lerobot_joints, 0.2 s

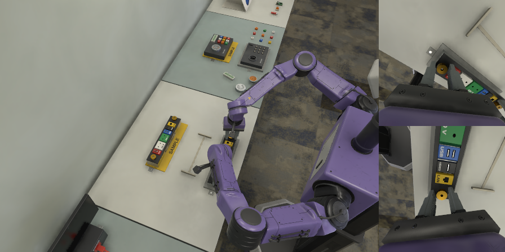R joints 106 18 63 90 83 82 -77, 503 -35 65, 0 0 -100, 87 49 0, 32. L joints 118 48 50 113 78 78 71, 461 206 65, 0 0 -100, 61 -80 0, 32. Torso joints 746. Base. Camera 281 726 1178, 31 -51 -80, -85 -52 1
{"right_j1.pos": 105.7, "right_j2.pos": 17.8, "right_j3.pos": 63.3, "right_j4.pos": 90.0, "right_j5.pos": 82.6, "right_j6.pos": 81.8, "right_j7.pos": -76.9, "right_grip.pos": 34, "left_j1.pos": 117.9, "left_j2.pos": 48.3, "left_j3.pos": 50.0, "left_j4.pos": 113.2, "left_j5.pos": 78.3, "left_j6.pos": 78.4, "left_j7.pos": 71.4, "left_grip.pos": 34, "t1.pos": 745.6, "forward.pos": 0.0, "left.pos": 0.0, "turn_left.pos": 0.0}

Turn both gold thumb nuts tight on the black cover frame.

{"right_j1.pos": 106.5, "right_j2.pos": 17.4, "right_j3.pos": 62.4, "right_j4.pos": 89.9, "right_j5.pos": 83.8, "right_j6.pos": 80.9, "right_j7.pos": -115.5, "right_grip.pos": 34, "left_j1.pos": 116.3, "left_j2.pos": 49.2, "left_j3.pos": 51.9, "left_j4.pos": 113.3, "left_j5.pos": 76.6, "left_j6.pos": 79.8, "left_j7.pos": 109.2, "left_grip.pos": 34, "t1.pos": 745.6, "forward.pos": 0.0, "left.pos": 0.0, "turn_left.pos": 0.0}
